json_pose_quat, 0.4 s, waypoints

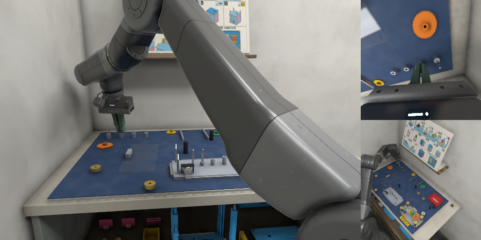R 526 549 841, 25 2 -97, -9 100 0, 4. Base. Camera -165 143 1074, 94 25 -25, 26 -97 0
{"arm": {"position": [0.526, 0.549, 0.841], "rotation": [0.127, -0.044, 0.991, 0.006], "gripper": 0.004}, "base": [0.000, 0.000, 0.000]}

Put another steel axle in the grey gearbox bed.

{"arm": {"position": [0.526, 0.549, 0.849], "rotation": [0.127, -0.043, 0.991, 0.006], "gripper": 0.000}}
